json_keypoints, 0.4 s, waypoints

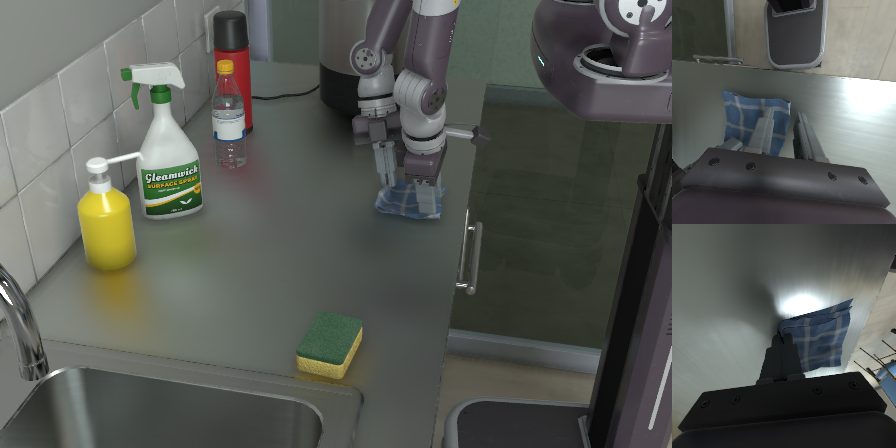R 386 8 22, -19 28 -94, -98 6 21, 4. L 314 119 48, -13 -25 -96, 22 94 -28, 30. Camera 373 1332 709, 7 -86 -51, -100 -9 1
{"right": {"points": [408.8, -25.5, 135.0, 398.0, 6.9, 19.3, 375.0, 8.4, 24.3]}, "left": {"points": [329.6, 149.7, 162.8, 319.2, 142.7, 40.9, 308.4, 95.7, 54.8]}}

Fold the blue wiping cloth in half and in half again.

{"right": {"points": [408.7, -25.8, 134.4, 399.1, 6.6, 18.5, 373.9, 8.2, 23.9]}, "left": {"points": [318.4, 141.9, 159.4, 302.4, 138.4, 37.9, 302.5, 89.6, 49.7]}}
